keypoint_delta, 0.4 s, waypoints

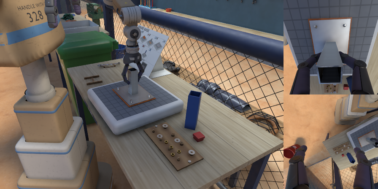R -161 70 473, 0 100 0, 4 0 100, 126, tips 0 -74 146, 0 74 147. L -46 455 934, -1 100 -2, 86 1 51, 33, tips 0 25 146, 0 -25 147. Base. Camera 599, 0 50 87, 100 1 0

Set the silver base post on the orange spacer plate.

R501500500 L500504500513500509485499492t500508500i500492500 B500500500
